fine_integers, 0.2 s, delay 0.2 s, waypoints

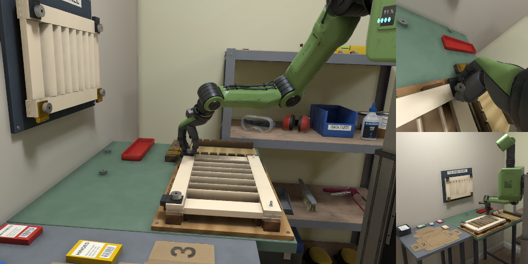R 388 -481 64, -12 -5 -99, 29 -96 1, 30, tips 15 24 125, 24 69 126, 6 70 125, -10 41 66. Base. Camera 745 459 364, -37 -90 -23, -93 37 4
38767,-48069,6375,30731,4551,-1938,2999,1476,2430,12451,2381,6908,12554,622,6950,12530,-1000,4051,6599,0,0,0

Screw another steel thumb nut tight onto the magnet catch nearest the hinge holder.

38906,-48010,6217,30738,4476,-1934,1957,1476,2831,12451,2381,6314,12532,621,6286,12531,-1003,4051,6609,-9,-1,2
